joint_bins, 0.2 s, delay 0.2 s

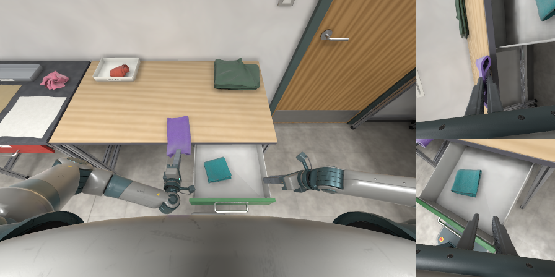R joints 27 72 -84 126 28 -33 57, 342 -276 860, 26 41 -87, 33 -89 -32, 30. L joints 35 30 -116 101 -49 -92 33, 484 146 838, 96 -3 -26, -26 -3 -96, 7. Torso joints 902. Base. Head 0 60. Camera 120 -1 1610, 50 0 -87, 0 -100 0

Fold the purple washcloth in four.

128 128 128 128 128 128 128 61 135 133 130 148 151 129 118 13 128 128 128 128 128 128
